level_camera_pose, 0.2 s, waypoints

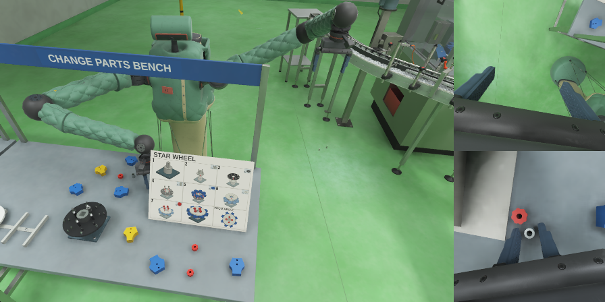R -327 949 825, 8 94 -33, -97 0 -25, 29. L 442 456 1063, 0 100 0, -100 0 5, 110. Base. Camera 970, 2 66 75, 100 -3 0
R418737456508594467403500475029 L611614516500600500400500505110 B500500500

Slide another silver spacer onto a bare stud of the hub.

R418737456508594467403500476000
